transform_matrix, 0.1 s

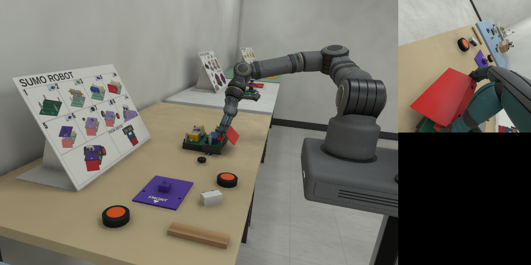R 435 -67 73, 21 1 -98, -1 100 0, 81, tips 13 -13 101, 18 95 100, 4 95 102. Base. Camera 263 868 378, 26 -91 -32, -96 -29 5
matrix: -0.978 -0.010 0.208 0.435 -0.009 1.000 0.007 -0.067 -0.208 0.004 -0.978 0.073; gripper: 0.081; thumb: 0.013 -0.013 0.101; index: 0.018 0.095 0.100; middle: 0.004 0.095 0.102
base: 0.000 0.000 0.000

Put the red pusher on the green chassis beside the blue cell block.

matrix: -0.978 -0.015 0.207 0.434 -0.014 1.000 0.009 -0.067 -0.207 0.006 -0.978 0.068; gripper: 0.080; thumb: 0.012 0.001 0.104; index: 0.016 0.082 0.104; middle: 0.005 0.088 0.103
